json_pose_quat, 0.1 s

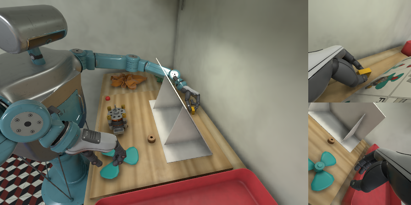R 490 -249 166, 0 0 -100, 92 39 0, 27, tips 15 26 124, 24 68 125, 6 68 125. L 759 199 38, 6 -79 -61, -100 -7 -1, 2, tips 15 -34 124, 17 -58 125, 7 -44 69. Base. Camera 659 -459 547, -14 79 -60, 98 17 1
{"right": {"position": [0.490, -0.249, 0.166], "rotation": [0.002, -0.552, -0.834, 0.001], "gripper": 0.027, "thumb": [0.015, 0.026, 0.124], "index": [0.024, 0.068, 0.125], "middle": [0.006, 0.068, 0.125]}, "left": {"position": [0.759, 0.199, 0.038], "rotation": [0.300, 0.653, -0.614, 0.327], "gripper": 0.002, "thumb": [0.015, -0.034, 0.124], "index": [0.017, -0.058, 0.125], "middle": [0.007, -0.044, 0.069]}, "base": [0.000, 0.000, 0.000]}

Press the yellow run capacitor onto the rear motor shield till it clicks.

{"right": {"gripper": 0.026, "index": [0.024, 0.067, 0.125]}, "left": {"gripper": 0.001, "thumb": [0.017, -0.049, 0.119], "index": [0.019, -0.044, 0.120], "middle": [0.007, -0.044, 0.068]}}
